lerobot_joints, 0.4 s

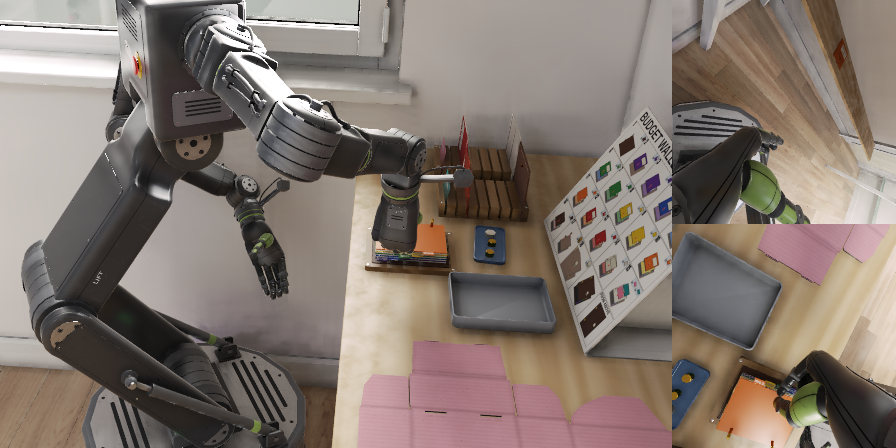R joints 67 95 -94 127 -101 55 -17, 326 -350 848, 49 59 -64, -42 -49 -77, 0, tips 15 39 124, 17 55 125, 7 45 63, -10 43 56, -22 42 51. L joints -19 8 -19 81 67 -59 32, 175 -24 607, -40 -91 -8, -52 16 84, 96, tips 15 12 123, 21 -106 124, 4 -106 125, -13 -107 122, -28 -104 102. Torso joints 411. Base. Camera -338 -1427 1616, 37 78 -51, 91 -41 3
{"right_j1.pos": 66.7, "right_j2.pos": 95.5, "right_j3.pos": -93.8, "right_j4.pos": 126.7, "right_j5.pos": -100.8, "right_j6.pos": 55.0, "right_j7.pos": -17.5, "right_grip.pos": 0, "right_thumb_x.pos": 15.3, "right_thumb_y.pos": 39.2, "right_thumb_z.pos": 123.5, "right_index_x.pos": 16.6, "right_index_y.pos": 55.3, "right_index_z.pos": 125.3, "right_middle_x.pos": 6.7, "right_middle_y.pos": 45.1, "right_middle_z.pos": 63.3, "right_ring_x.pos": -9.8, "right_ring_y.pos": 42.7, "right_ring_z.pos": 56.3, "right_little_x.pos": -21.9, "right_little_y.pos": 41.7, "right_little_z.pos": 50.8, "left_j1.pos": -18.8, "left_j2.pos": 8.3, "left_j3.pos": -18.8, "left_j4.pos": 80.6, "left_j5.pos": 67.2, "left_j6.pos": -58.8, "left_j7.pos": 32.3, "left_grip.pos": 100, "left_thumb_x.pos": 15.0, "left_thumb_y.pos": 12.0, "left_thumb_z.pos": 123.1, "left_index_x.pos": 21.1, "left_index_y.pos": -105.7, "left_index_z.pos": 124.2, "left_middle_x.pos": 4.0, "left_middle_y.pos": -106.2, "left_middle_z.pos": 125.3, "left_ring_x.pos": -12.6, "left_ring_y.pos": -106.9, "left_ring_z.pos": 121.5, "left_little_x.pos": -28.2, "left_little_y.pos": -104.4, "left_little_z.pos": 102.2, "t1.pos": 411.3, "forward.pos": 0.0, "left.pos": 0.0, "turn_left.pos": 0.0}

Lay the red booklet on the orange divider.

{"right_j1.pos": 72.6, "right_j2.pos": 89.1, "right_j3.pos": -83.8, "right_j4.pos": 131.2, "right_j5.pos": -102.2, "right_j6.pos": 74.2, "right_j7.pos": -19.2, "right_grip.pos": 0, "right_thumb_x.pos": 15.3, "right_thumb_y.pos": 37.2, "right_thumb_z.pos": 124.5, "right_index_x.pos": 15.6, "right_index_y.pos": 57.2, "right_index_z.pos": 125.3, "right_middle_x.pos": 6.7, "right_middle_y.pos": 43.6, "right_middle_z.pos": 71.5, "right_ring_x.pos": -9.8, "right_ring_y.pos": 41.4, "right_ring_z.pos": 61.1, "right_little_x.pos": -21.8, "right_little_y.pos": 39.3, "right_little_z.pos": 55.2, "left_j1.pos": -18.8, "left_j2.pos": 8.3, "left_j3.pos": -18.8, "left_j4.pos": 80.6, "left_j5.pos": 67.2, "left_j6.pos": -58.8, "left_j7.pos": 32.3, "left_grip.pos": 100, "left_thumb_x.pos": 15.0, "left_thumb_y.pos": 12.0, "left_thumb_z.pos": 123.1, "left_index_x.pos": 21.1, "left_index_y.pos": -105.6, "left_index_z.pos": 124.2, "left_middle_x.pos": 4.0, "left_middle_y.pos": -106.2, "left_middle_z.pos": 125.3, "left_ring_x.pos": -12.6, "left_ring_y.pos": -106.9, "left_ring_z.pos": 121.5, "left_little_x.pos": -28.2, "left_little_y.pos": -104.4, "left_little_z.pos": 102.2, "t1.pos": 411.3, "forward.pos": 0.1, "left.pos": 0.1, "turn_left.pos": 0.0}
